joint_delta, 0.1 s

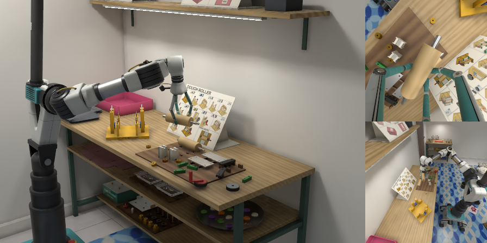R joints 126 47 -114 104 104 -77 37, 650 -233 981, 15 5 -99, 95 27 16, 39, tips 0 -46 200, 14 8 200, -14 9 201. Torso joints 271. Base. Camera -722 -2021 1663, 58 76 -29, 79 -61 -1

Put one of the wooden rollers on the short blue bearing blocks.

R534483569415587405216485t500514499i500493499m501490498 B500500500
